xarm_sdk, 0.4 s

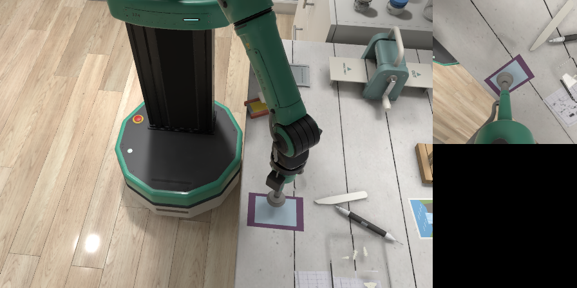R 492 351 35, 0 1 -100, 54 84 1, 40. Camera 877 242 867, -53 -5 -85, -10 99 1
arm.set_servo_cartesian([492.4, 350.6, 35.5, 179.4, -0.1, 147.3])
arm.set_gripper_position(850)

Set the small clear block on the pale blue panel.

arm.set_servo_cartesian([439.8, 384.3, 45.5, 180.2, -0.2, 147.4])
